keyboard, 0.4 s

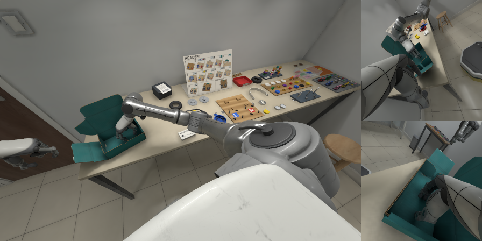R -301 608 397, 4 100 4, -79 6 -61, 41, tips 14 22 134, 25 78 135, 6 81 135, -11 44 72. L -552 481 193, 0 100 0, -79 0 -61, 30, tips 14 -20 124, 17 -84 127, 6 -47 84, -11 -43 71. Base. Camera 628, 0 76 65, 100 0 0

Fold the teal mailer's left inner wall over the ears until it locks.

R> z8 index 1 1 -1 L> z70 thumb -5 25 5 index 8 -22 4 middle 1 -57 43
